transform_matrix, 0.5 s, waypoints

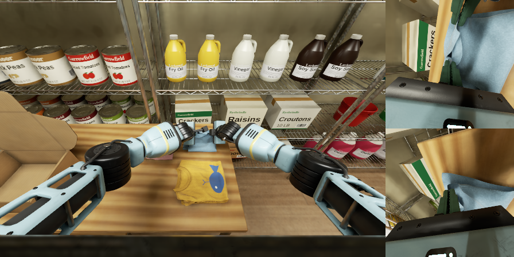R 684 -104 847, 66 26 -71, -73 1 -68, 3. L 681 -6 845, 67 -23 -71, -73 1 -69, 2. Base. Head 0 44. Camera 106 0 1439, 72 0 -69, 0 -100 0
right matrix: 0.173 -0.732 0.659 0.684 -0.966 0.006 0.260 -0.104 -0.195 -0.681 -0.706 0.847; gripper: 0.003
left matrix: -0.163 -0.727 0.667 0.681 -0.974 0.009 -0.228 -0.006 0.160 -0.686 -0.710 0.845; gripper: 0.002
base: 0.000 0.000 0.000
head: 0.001 0.768

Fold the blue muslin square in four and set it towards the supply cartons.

right matrix: 0.187 -0.678 0.711 0.693 -0.965 0.008 0.262 -0.104 -0.183 -0.735 -0.653 0.841; gripper: 0.030
left matrix: -0.175 -0.679 0.713 0.690 -0.973 0.010 -0.230 -0.006 0.149 -0.734 -0.663 0.839; gripper: 0.030
head: 0.001 0.767
